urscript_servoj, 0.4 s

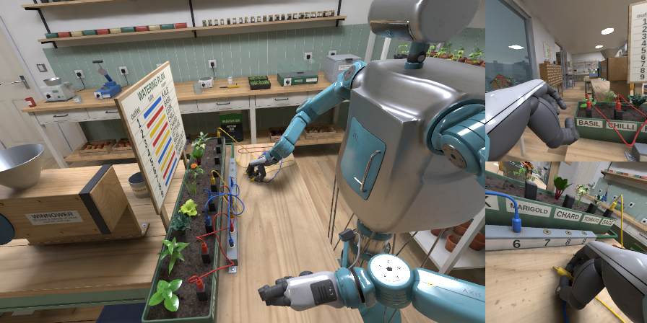R joints 32 49 -66 113 3 -77 120, 444 -253 -3, 23 22 -95, 69 -72 0, 0, tips 18 35 105, 19 57 107, 6 43 68. L joints -28 70 -1 130 -28 -35 133, 443 334 171, 63 -43 -65, -76 -50 -41, 12, tips 17 -28 106, 17 -66 108, 6 -44 74. Torso joints 381. Base. Camera 474 597 652, 1 -84 -54, -100 3 -7
servoj([0.5517, 0.8574, -1.1452, 1.9672, 0.0571, -1.3524, 2.0891]) # right
rq_move(255) # right
set_thumb([0.018, 0.035, 0.105]) # right
set_index([0.019, 0.057, 0.107]) # right
set_middle([0.006, 0.043, 0.068]) # right
servoj([-0.4911, 1.2144, -0.0127, 2.2631, -0.4885, -0.6056, 2.3214]) # left
rq_move(223) # left
set_thumb([0.017, -0.028, 0.106]) # left
set_index([0.017, -0.066, 0.108]) # left
set_middle([0.006, -0.044, 0.074]) # left
set_torso([0.381])
set_base([0.000, 0.000, 0.0000])

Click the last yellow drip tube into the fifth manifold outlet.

servoj([0.6273, 0.8915, -1.2133, 2.0952, -0.0239, -1.4489, 1.9493]) # right
set_thumb([0.021, 0.059, 0.090]) # right
set_index([0.024, 0.033, 0.091]) # right
set_middle([0.006, 0.044, 0.064]) # right
rq_move(222) # left
set_thumb([0.017, -0.027, 0.106]) # left
set_middle([0.006, -0.044, 0.073]) # left
